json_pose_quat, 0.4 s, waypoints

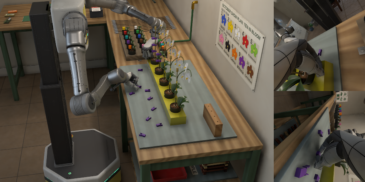R 406 -113 19, 71 -2 -71, 3 100 1, 0, tips 18 42 123, 18 69 125, 7 47 80, -11 43 71. L 526 148 64, 11 -17 -98, 87 50 1, 0, tips 19 -46 120, 20 -55 121, 7 -49 68, -11 -47 60. Base. Camera 133 -1901 1163, 12 83 -54, 99 -16 -2
{"right": {"position": [0.406, -0.113, 0.019], "rotation": [0.384, 0.016, 0.923, -0.003], "gripper": 0.000, "thumb": [0.018, 0.042, 0.123], "index": [0.018, 0.069, 0.125], "middle": [0.007, 0.047, 0.080], "ring": [-0.011, 0.043, 0.071]}, "left": {"position": [0.526, 0.148, 0.064], "rotation": [0.092, 0.498, 0.861, -0.048], "gripper": 0.000, "thumb": [0.019, -0.046, 0.120], "index": [0.020, -0.055, 0.121], "middle": [0.007, -0.049, 0.068], "ring": [-0.011, -0.047, 0.060]}, "base": [0.000, 0.000, 0.000]}

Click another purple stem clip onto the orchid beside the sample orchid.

{"right": {"position": [0.407, -0.115, 0.018], "rotation": [0.382, 0.016, 0.924, -0.007], "thumb": [0.021, 0.067, 0.109], "index": [0.024, 0.041, 0.108], "middle": [0.007, 0.047, 0.076], "ring": [-0.011, 0.043, 0.069]}, "left": {"position": [0.527, 0.149, 0.054], "rotation": [0.092, 0.497, 0.861, -0.049], "thumb": [0.022, -0.073, 0.107], "index": [0.025, -0.032, 0.106], "middle": [0.007, -0.048, 0.068]}}
